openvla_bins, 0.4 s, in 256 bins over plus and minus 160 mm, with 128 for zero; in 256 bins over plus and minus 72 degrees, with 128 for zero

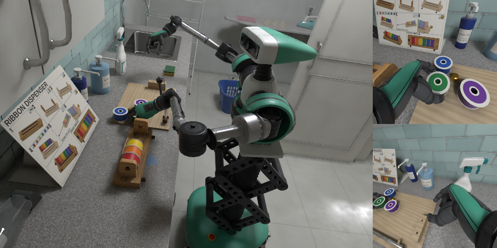R -183 -404 1542, -12 99 -7, -99 -13 -4, 22, tips 15 21 125, 15 73 125, 6 43 74, -10 40 66, -21 39 60. L -230 -43 1315, -39 33 86, 86 -21 47, 63, tips 15 -8 125, 24 -86 126, 6 -86 125, -10 -40 63, -21 -40 57. Base. Camera 1725, 13 -80 -59

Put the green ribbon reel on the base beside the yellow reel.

128 128 128 128 128 128 60 128 128 128 128 128 128 128 128 128 128 128 128 128 128 128 129 126 127 128 128 128 126 128 126 127 128 131 127 128 129 127 128 128 124 128 127 126 128 128 128
